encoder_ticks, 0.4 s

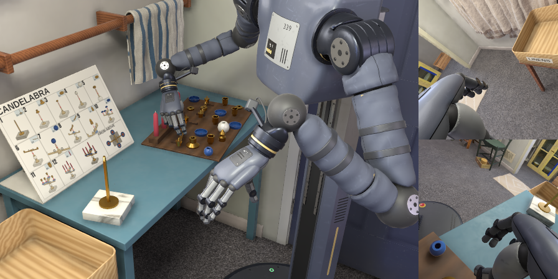R joints -37 49 19 96 95 -78 -79, 224 -409 113, -26 13 -96, 43 90 0, 37, tips 15 21 124, 23 73 126, 6 73 125, -10 40 66, -22 39 60. L joints -5 35 5 144 29 -98 25, 387 278 312, 0 0 -100, -100 0 0, 96, tips 15 12 123, 21 -106 124, 4 -106 125, -13 -107 122, -28 -104 102. Torso joints 848. Base. Camera 735 935 882, -36 -79 -49, -91 40 3
1630,2601,2259,3137,3125,1160,1153,37,15,21,124,23,73,126,6,73,125,-10,40,66,-22,39,60,1996,2442,2109,3684,2383,938,2329,96,15,12,123,21,-106,124,4,-106,125,-13,-107,122,-28,-104,102,848,0,0,2048

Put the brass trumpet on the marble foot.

1567,2606,2300,3073,3146,1111,1019,37,15,20,125,23,73,126,6,73,125,-10,40,66,-21,39,60,1997,2442,2108,3683,2383,938,2329,96,15,12,123,21,-106,124,4,-106,125,-13,-107,122,-28,-104,102,848,0,0,2048
